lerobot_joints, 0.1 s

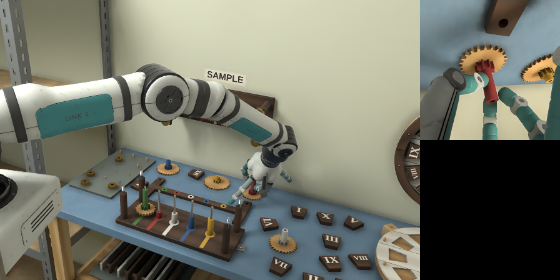R joints 51 77 45 38 56 -110, 637 -499 52, 48 23 -85, 65 55 52, 20, tips 0 -17 147, 111 -36 131, 11 15 147, -11 15 147, -112 -36 129. Torso joints 778. Base. Camera -422 -462 688, 90 10 -43, 14 -99 6
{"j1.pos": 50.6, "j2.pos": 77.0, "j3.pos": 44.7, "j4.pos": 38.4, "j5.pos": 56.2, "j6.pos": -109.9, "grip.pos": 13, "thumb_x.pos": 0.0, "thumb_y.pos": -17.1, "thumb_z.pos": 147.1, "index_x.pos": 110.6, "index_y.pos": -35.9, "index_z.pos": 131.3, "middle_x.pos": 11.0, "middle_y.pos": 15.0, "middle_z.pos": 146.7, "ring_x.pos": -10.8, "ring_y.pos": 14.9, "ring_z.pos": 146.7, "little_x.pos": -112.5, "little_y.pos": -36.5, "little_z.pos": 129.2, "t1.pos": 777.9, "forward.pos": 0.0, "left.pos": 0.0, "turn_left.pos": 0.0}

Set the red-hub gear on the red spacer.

{"j1.pos": 50.6, "j2.pos": 77.2, "j3.pos": 44.5, "j4.pos": 38.4, "j5.pos": 56.2, "j6.pos": -109.8, "grip.pos": 8, "thumb_x.pos": 0.0, "thumb_y.pos": -13.5, "thumb_z.pos": 146.9, "index_x.pos": 112.5, "index_y.pos": -36.6, "index_z.pos": 129.4, "middle_x.pos": 8.0, "middle_y.pos": 11.1, "middle_z.pos": 146.6, "ring_x.pos": -9.2, "ring_y.pos": 12.6, "ring_z.pos": 146.4, "little_x.pos": -112.8, "little_y.pos": -36.5, "little_z.pos": 129.0, "t1.pos": 777.9, "forward.pos": 0.0, "left.pos": 0.2, "turn_left.pos": 0.0}
